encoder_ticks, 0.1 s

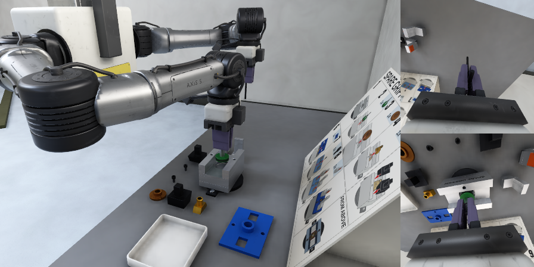R joints 86 33 -87 105 87 -92 74, 502 -116 102, 0 -1 -100, 4 100 -1, 7. L joints 88 46 -76 114 94 -102 68, 470 200 186, 0 0 -100, 0 100 0, 5. Torso joints 279. Base. Camera 701 -684 390, -38 83 -40, 91 41 -2
3026,2426,1063,3241,3039,997,2887,7,3052,2572,1188,3341,3118,883,2823,5,279,0,0,2048

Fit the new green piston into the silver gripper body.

3018,2426,1059,3240,3029,1004,2885,0,3052,2572,1188,3341,3118,883,2823,0,279,0,0,2048
